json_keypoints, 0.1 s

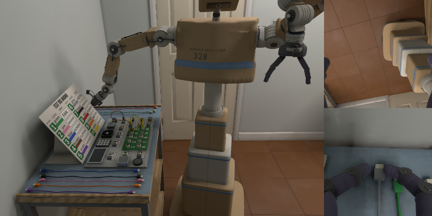R 82 -827 35, 16 -75 -64, -98 -21 0, 16, tips 0 -18 145, 0 15 145. L 360 303 416, 0 0 -100, 0 -100 0, 126, tips 0 75 146, 0 -74 147. Base. Camera 1364 98 772, -86 -26 -45, -27 96 -5
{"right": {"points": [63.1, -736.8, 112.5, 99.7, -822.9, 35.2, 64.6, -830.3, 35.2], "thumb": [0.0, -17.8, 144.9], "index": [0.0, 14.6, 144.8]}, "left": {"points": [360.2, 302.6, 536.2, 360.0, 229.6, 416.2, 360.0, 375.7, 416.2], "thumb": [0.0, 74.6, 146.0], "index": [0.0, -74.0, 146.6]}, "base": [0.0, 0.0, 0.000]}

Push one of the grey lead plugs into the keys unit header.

{"right": {"points": [64.1, -736.4, 106.6, 103.6, -821.8, 29.4, 62.7, -830.5, 29.3], "thumb": [0.0, -19.9, 146.2], "index": [0.0, 19.0, 147.0]}, "left": {"points": [360.1, 302.8, 536.2, 359.9, 229.7, 416.3, 359.9, 375.8, 416.1]}, "base": [0.1, 0.0, 0.000]}
